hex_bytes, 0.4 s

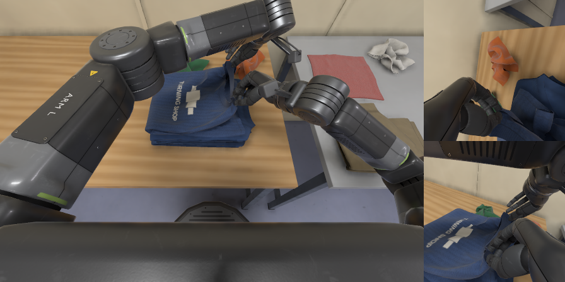R 72 396 337, -51 85 11, -12 -20 97, 0, tips 16 42 123, 21 57 126, 4 54 124, -12 50 122, -27 52 109. L 73 402 495, -55 84 3, -38 -21 -90, 0, tips 17 -44 123, 21 -58 126, 4 -53 124, -13 -50 122, -28 -52 110. Base. Head 0 60. Camera 1373, 0 89 47, 100 0 0

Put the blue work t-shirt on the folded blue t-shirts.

71C7B58437DF8C7818FF38008008008008008008008008008008008008008008008DC7A28357DC7BE837FFF800800800800800800800800800800800800800800800800800800800800
